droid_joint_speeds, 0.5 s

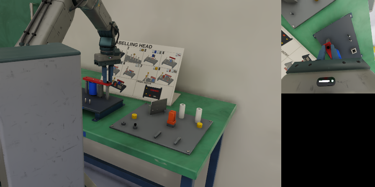R joints 60 37 8 85 -6 58 -49, 388 -475 130, 0 0 -100, 3 100 0, 18. Torso joints 532. Base. Camera -563 118 497, 72 -60 -36, -62 -78 5

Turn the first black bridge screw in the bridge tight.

[0.35, 0.06, 0.54, 0.02, -0.38, 0.03, -1.81, 0.84, -0.001, 0.000, 0.000, 0.000]
